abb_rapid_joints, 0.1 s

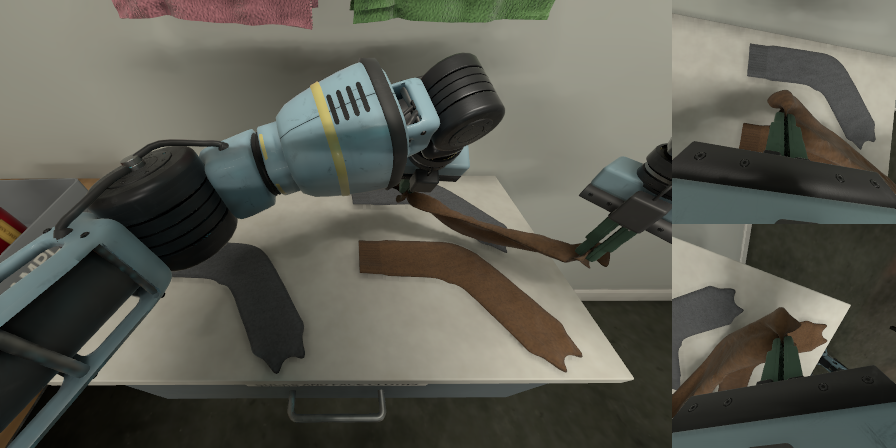R joints 124 73 -78 116 -84 102 -78, 439 -373 920, -1 -1 -100, -85 -53 1, 3. L joints 119 -11 -76 69 56 -94 70, 584 -132 920, 45 -3 -89, -7 -100 -1, 3. Torso joints 322. Base. Head 0 48. Camera 219 -1 1220, 67 0 -74, 0 -100 0
T_ROB_R: MoveAbsJ [124.0,72.5,-78.0,116.4,-83.7,102.1,-77.7], vmax, fine, tool0;
T_ROB_R: g_MoveTo 3.2;
T_ROB_L: MoveAbsJ [119.5,-10.5,-75.9,69.0,55.6,-94.4,70.1], vmax, fine, tool0;
T_ROB_L: g_MoveTo 3.1;
Set_torso [321.5];
Set_base [0.0,0.0,0.0];
Set_head [0.0,48.0];

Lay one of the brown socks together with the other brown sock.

T_ROB_R: MoveAbsJ [123.7,73.2,-77.9,116.0,-84.0,102.2,-78.7], vmax, fine, tool0;
T_ROB_R: g_MoveTo 0.0;
T_ROB_L: MoveAbsJ [119.4,-11.5,-75.8,67.7,55.5,-93.9,69.8], vmax, fine, tool0;
T_ROB_L: g_MoveTo 0.0;
Set_base [-0.1,-0.2,0.0];
